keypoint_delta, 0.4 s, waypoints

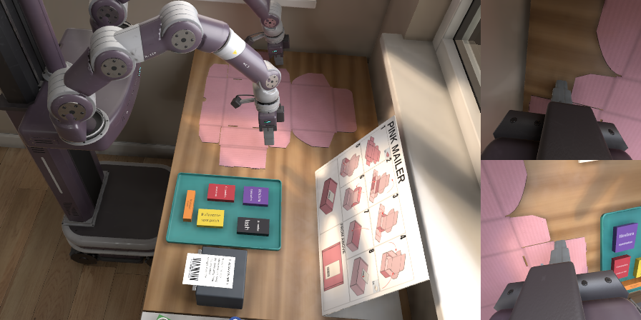R 120 973 807, 12 98 -17, -5 -17 -98, 0. L 175 1009 1208, 23 96 16, -5 18 -98, 0. Base. Camera 1766, 3 80 60, 100 -4 0

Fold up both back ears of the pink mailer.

R523536499520498505519497496 L500502500501499501501499501 B500500500
